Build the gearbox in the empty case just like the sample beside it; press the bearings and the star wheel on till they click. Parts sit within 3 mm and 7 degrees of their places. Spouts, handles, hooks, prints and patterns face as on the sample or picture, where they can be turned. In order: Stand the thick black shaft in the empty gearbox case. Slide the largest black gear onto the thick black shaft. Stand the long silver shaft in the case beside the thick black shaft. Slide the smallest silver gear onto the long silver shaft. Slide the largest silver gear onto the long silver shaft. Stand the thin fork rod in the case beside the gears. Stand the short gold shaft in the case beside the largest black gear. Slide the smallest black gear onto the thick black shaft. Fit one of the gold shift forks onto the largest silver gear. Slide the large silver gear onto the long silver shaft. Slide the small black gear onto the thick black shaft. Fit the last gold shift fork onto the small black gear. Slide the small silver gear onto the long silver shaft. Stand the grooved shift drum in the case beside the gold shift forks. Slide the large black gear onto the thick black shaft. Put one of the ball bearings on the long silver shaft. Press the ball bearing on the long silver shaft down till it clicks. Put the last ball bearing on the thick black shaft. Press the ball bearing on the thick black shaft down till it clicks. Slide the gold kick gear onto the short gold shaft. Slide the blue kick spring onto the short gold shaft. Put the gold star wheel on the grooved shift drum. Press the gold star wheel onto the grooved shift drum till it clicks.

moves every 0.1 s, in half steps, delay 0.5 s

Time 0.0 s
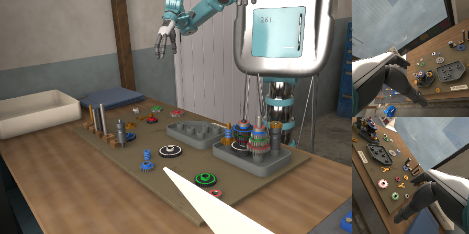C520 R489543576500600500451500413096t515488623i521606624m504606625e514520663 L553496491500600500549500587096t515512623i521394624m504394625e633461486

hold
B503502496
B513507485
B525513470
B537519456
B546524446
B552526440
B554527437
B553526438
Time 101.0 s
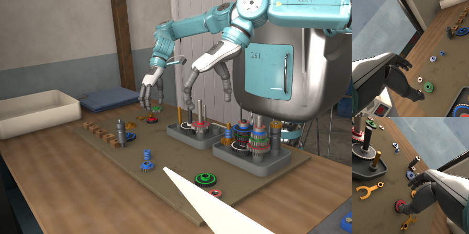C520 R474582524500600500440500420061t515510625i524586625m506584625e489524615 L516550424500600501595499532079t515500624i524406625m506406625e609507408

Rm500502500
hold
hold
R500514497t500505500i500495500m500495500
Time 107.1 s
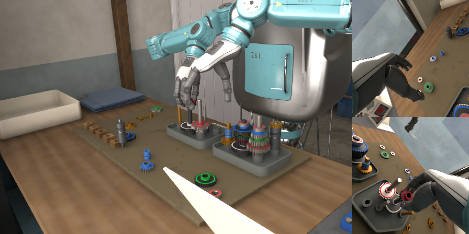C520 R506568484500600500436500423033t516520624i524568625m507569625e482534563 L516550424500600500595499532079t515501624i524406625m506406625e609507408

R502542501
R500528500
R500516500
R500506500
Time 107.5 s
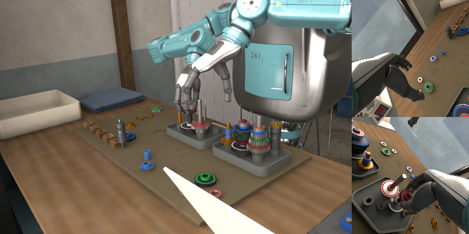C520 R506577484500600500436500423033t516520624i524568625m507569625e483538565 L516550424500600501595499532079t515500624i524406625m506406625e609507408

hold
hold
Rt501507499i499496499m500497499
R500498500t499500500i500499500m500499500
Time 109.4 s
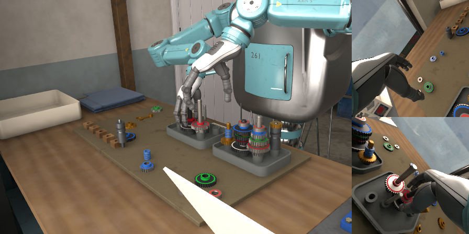C520 R506583485500600500436500423051t515514625i524579626m507579626e484541566 L516550424500600501595499532079t515501624i524406625m506406625e609507408

R452496574501460498500t500502500i500499500m500499500e501464626
R452510571500460500500e513470623
R452516571500460500500m500501500
R452518571500458500500
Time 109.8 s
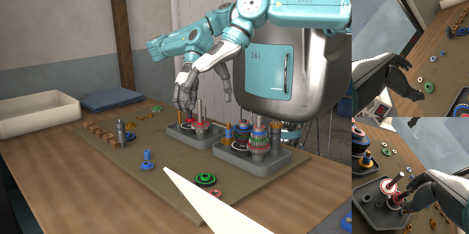C520 R505571487499600500440500420036t515521625i524572626m507571626e481535569 L516550423500600501595499532079t515501624i524406625m506406625e609507408

R451518573500458500500
R451518573500460500500
R452516571501460498500
R452518571503460500500
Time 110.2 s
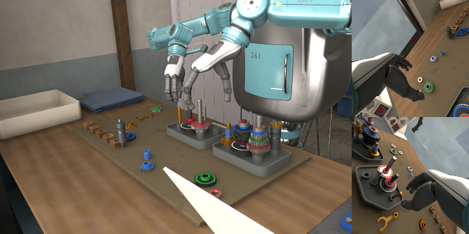C520 R495569501500600500464500407031t516524624i524570625m507569625e481528594 L516550424500600501595499532079t515500624i524406625m506406625e609507408

R452520571502458501500
R453528572500458500500
R453540572500458500500
R460552560500464500500
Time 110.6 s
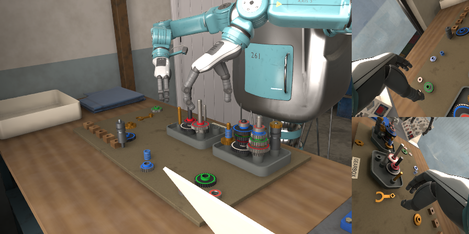C520 R485572516500600500493500400031t516524625i524570626m507570625e487522613 L516550424500600501595499532079t515500624i524406625m506406625e609507408

R473560542500474500500
R487556522500486500500
R493540510
R499520502
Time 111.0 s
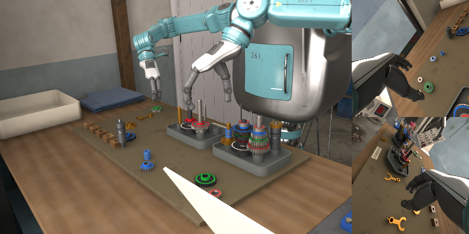C520 R475577531500600501521501402031t516524625i524570626m507570625e492519620 L516550424500600501595499532079t515500624i524406625m506406625e609507408

R500508500
hold
hold
hold
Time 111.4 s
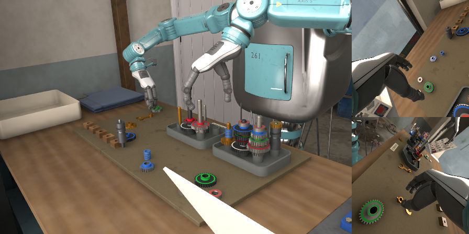C520 R469588541501600500539500408031t516524625i524570626m507570625e492522620 L516550424500600501595499532079t515501624i524406625m506406625e609507408

hold
R503514500502498501500t500506500i500494500m500495500
R503528500
R502530501t500506500i500494500m500495500
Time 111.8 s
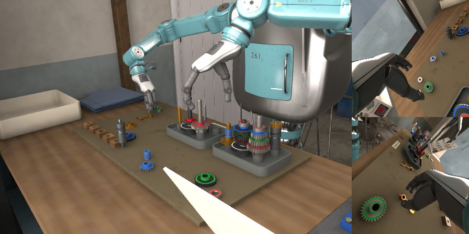C520 R469591541500600500540500408031t516524625i524570626m507570625e492523620 L516550424500600500595499532079t515501624i524406625m506406625e609507408

R500520500t499505500i500494500m500495500
R500510500t499505500i500494500m500495500
Rt500505500i500494500m500495500
Rt500505500i500494500m500495500
Rt500501500m500495500
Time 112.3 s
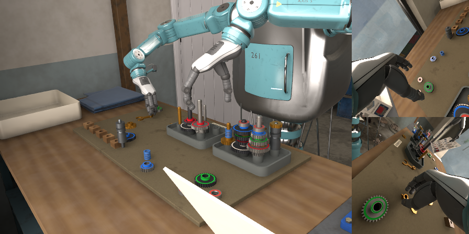C520 R469595541500600501541501409021t516529625i524564626m507565625e491524619 L516550424500600501595499532079t515501624i524406625m506406625e609507408

Rt500504499i500497499m500499499
Rt501511497i499495498m499497498
Rt502518494i498493497m499495497
Rt502519493i498492497m499492497
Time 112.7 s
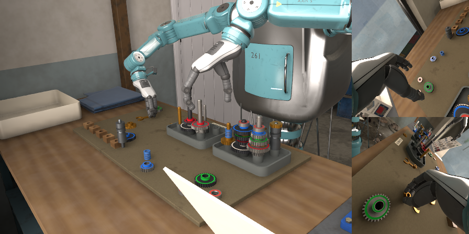C520 R469596541500600501540501409011t515533625i524558626m507560626e491525619 L516550424500600500595499532079t515500624i524406625m506406625e609507408

Ri498491496m500491496
Ri498491497
Rm500490496
hold
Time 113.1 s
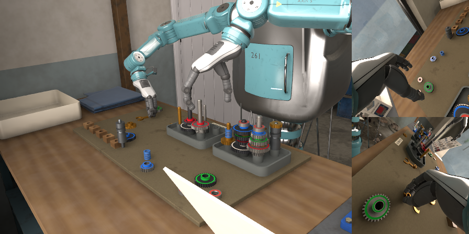C520 R469596541500600501540501409008t515535625i524556626m506559625e491525619 L516550424500600500595499532079t515500624i524406625m506406625e609507408

hold
R500486500
R502470497
R509448487500496500500
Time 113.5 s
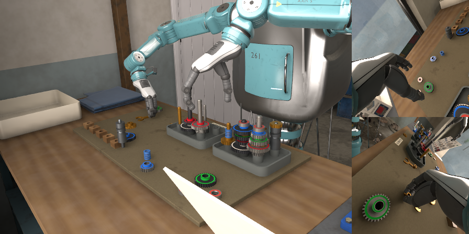C520 R469596541500600501540501409006t515536624i524555625m507559625e491525619 L516550424500600500595499532079t515500624i524406625m506406625e609507408

R522436476500490500500
R539434459498484499500e489488487
R552438444498478499500e481496472
R560446433500474497500e473502456
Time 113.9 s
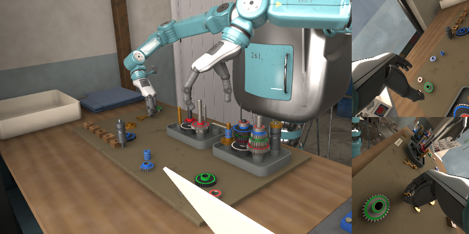C520 R469595541500600501541501409006t515536624i524555626m507559626e491525619 L516550424500600501595499532079t515500624i524406625m506406625e609507408

R566454429500472497500e469508444
R567458427500472497500e469508436
R567458427500472497500
R567458427500472497500
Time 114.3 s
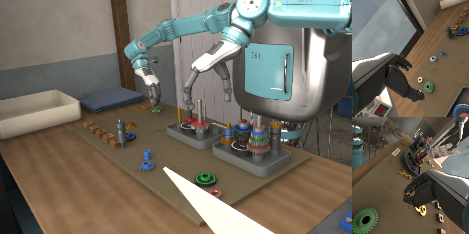C520 R475582535500600500548500412006t515536624i524555626m507559626e491522618 L516550424500600500595499532079t515500624i524406625m506406625e609507408

R567458427500472497500
R567458427500472497500
R567458427498472496500
R567458427498472496500i498492497m499489495e488490400
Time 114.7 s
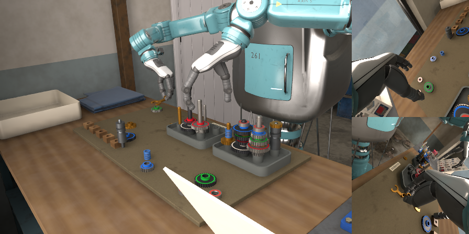C520 R488572520501600500564499423006t515536624i524555626m507559626e485523608 L516550424500600500595499532079t515500624i524406625m506406625e609507408

R566462429500472497500e494486398
R562470434501474498500e502488401
R554482445500478497500
R534498463500486497500
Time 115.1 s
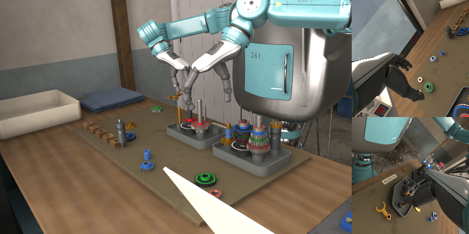C520 R502564505503600501579498438006t515536624i524555626m507559626e479525590 L516550424501600500595499532079t515501624i524406625m506406625e609507408

R516510482498494499500
R505512493
R501508498
R500504500500500500500
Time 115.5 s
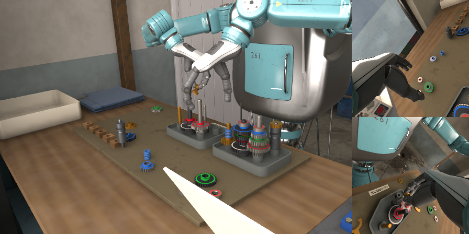C520 R516557491504600502589497454006t515536624i524555626m507559626e478522569 L516550424500600500595499532079t515500624i524406625m506406625e609507408

hold
hold
hold
hold
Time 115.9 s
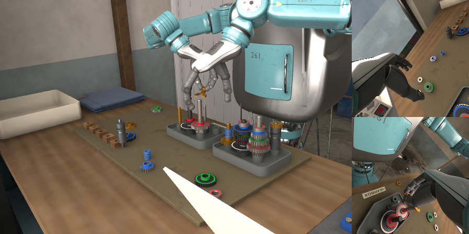C520 R519558487505600501591496459006t515536624i524555626m507559626e479523562 L516550424500600500595499532079t515500624i524406625m506406625e609507408

R499508502493502500500
R498516503487506501500
R498520503490506500500
R499522502496502499500
R500530500
R500536500
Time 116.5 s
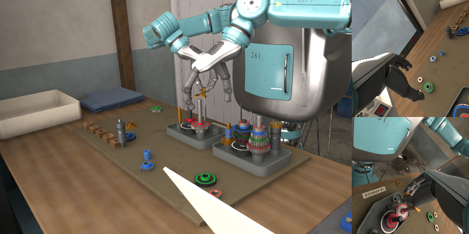C520 R519558487505600502591496459006t515536624i524555626m507559626e479524562 L516550424500600501595499532079t515500624i524406625m506406625e609507408

R500532500
R500520500
R500510500
hold
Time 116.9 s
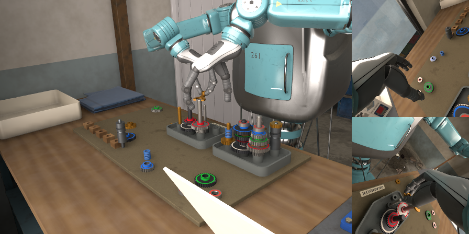C520 R519563487505600495590493457006t515536624i524555626m507559626e479528566 L516550424500600501595499532079t515501624i524406625m506406625e609507408

hold
Rt502516495i499493497m499489494
hold
R500502500
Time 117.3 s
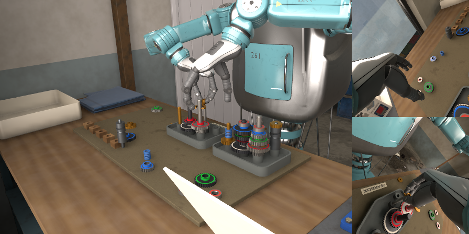C520 R519568487505600495590493457006t515536624i524555626m507559626e480530566 L516550424500600500595499532079t515501624i524406625m506406625e609507408

R500506500
R500512500
R500512500
hold
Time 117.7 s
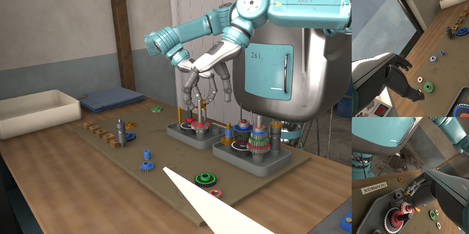C520 R519569487505600495590493457006t515536624i524555625m507559626e480530566 L516550424500600500595499532079t515500624i524406625m506406625e609507408

hold
hold
R500518500
R500536500e503510502
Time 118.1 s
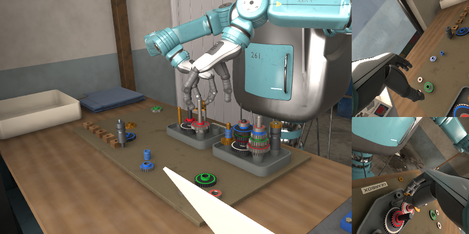C520 R519570487505600495590493457006t515535625i524554625m507558625e480531566 L516550424500600500595499532079t515500624i524406625m506406625e609507408

R500540500
R500530500
R500518500
R500508500
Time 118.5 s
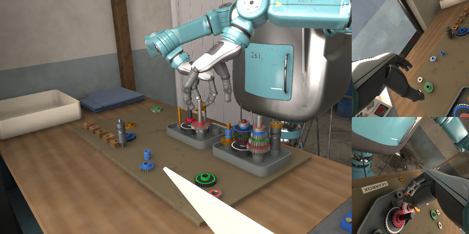C520 R519571487505600495590493457006t515535625i524554625m507558625e480531567 L516550424500600500595499532079t515500624i524406625m506406625e609507408

hold
hold
hold
hold
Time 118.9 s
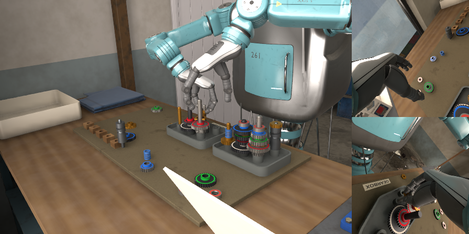C520 R519578487505600495590493457006t515535625i524554625m507558625e481534567 L516550424500600500595499532079t515501624i524406625m506406625e609507408

hold
R500502500500502503500
R500502500501502506500
R500504500501500506500
R500504500
R500506500
R500508500
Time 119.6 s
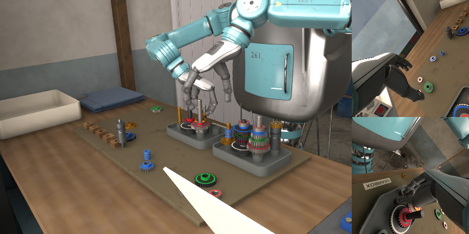C520 R519579487505600495590493457006t515535625i524554625m507558625e481534567 L516550424500600501595499532079t515500624i524406625m506406625e609507408

R500510500t502518493i498495498
R500510500
hold
R500502500
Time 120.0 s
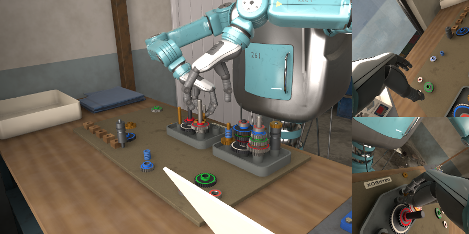C520 R519579487502600496590496456006t515535625i524554625m507558625e481534567 L516550424500600501595499532079t515501624i524406625m506406625e609507408

hold
hold
Rt501508498i499497499m499494498
R500498500t499500500i500499500m500499500
